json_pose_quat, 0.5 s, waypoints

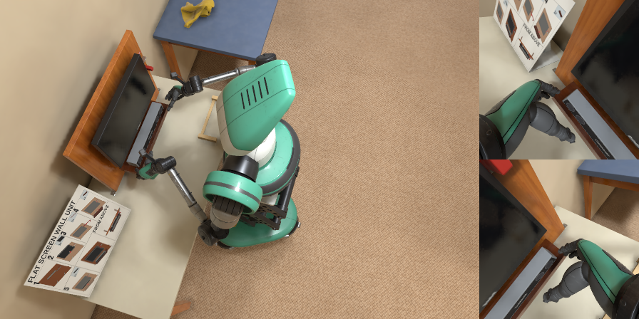R 516 -225 891, 46 66 -60, 48 -75 -46, 92, tips 15 -8 124, 21 98 126, 4 101 125, -12 102 121, -28 101 104. L 504 98 886, 54 -54 -64, -40 -84 38, 92, tips 15 8 124, 21 -99 126, 4 -101 125, -12 -102 122, -27 -100 105. Base. Camera -106 460 2302, 13 -34 -93, -95 -31 -2
{"right": {"position": [0.516, -0.225, 0.891], "rotation": [0.318, -0.880, -0.157, -0.317], "gripper": 0.092, "thumb": [0.015, -0.008, 0.124], "index": [0.021, 0.098, 0.126], "middle": [0.004, 0.101, 0.125], "ring": [-0.012, 0.102, 0.121], "little": [-0.028, 0.101, 0.104]}, "left": {"position": [0.504, 0.098, 0.886], "rotation": [0.257, 0.897, -0.125, 0.338], "gripper": 0.092, "thumb": [0.015, 0.008, 0.124], "index": [0.021, -0.099, 0.126], "middle": [0.004, -0.101, 0.125], "ring": [-0.012, -0.102, 0.122], "little": [-0.027, -0.100, 0.105]}, "base": [0.000, 0.000, 0.000]}

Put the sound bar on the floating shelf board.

{"right": {"position": [0.448, -0.231, 0.933], "rotation": [0.319, -0.881, -0.158, -0.312], "gripper": 0.093, "thumb": [0.015, -0.007, 0.124], "index": [0.021, 0.101, 0.126], "middle": [0.004, 0.102, 0.125], "little": [-0.028, 0.101, 0.105]}, "left": {"position": [0.435, 0.100, 0.927], "rotation": [0.260, 0.898, -0.123, 0.332], "gripper": 0.093, "thumb": [0.016, 0.008, 0.125], "index": [0.021, -0.101, 0.126], "little": [-0.028, -0.101, 0.104]}}
